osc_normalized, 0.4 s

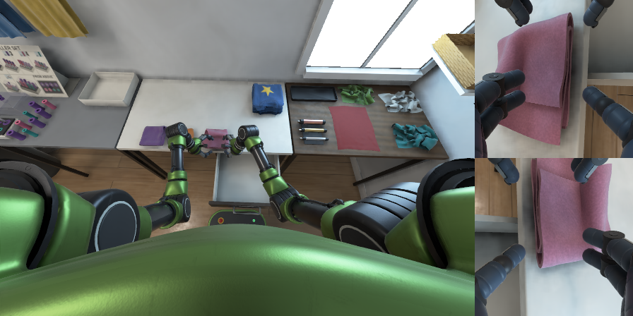R 536 67 828, 47 52 -72, 84 -2 54, 57, tips 0 -38 146, 12 37 147, -12 36 147. L 536 158 828, 43 -54 -72, -85 3 -53, 57, tips 0 38 145, 12 -37 147, -12 -36 147. Base. Head 0 66. Camera 93 1 1640, 41 0 -91, 0 -100 0

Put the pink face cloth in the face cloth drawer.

[0.010, 0.002, -0.094, -0.001, 0.092, 0.001, 0.09, 0.000, 0.000, 0.000, 0.000, 0.000, 0.000, 0.000, 0.000, 0.000, 0.019, -0.004, -0.091, -0.003, 0.091, 0.000, 0.08, 0.000, 0.000, 0.000, 0.000, 0.000, 0.000, 0.000, 0.000, 0.000, 0.000, 0.000, 0.000, 0.000, 0.000]
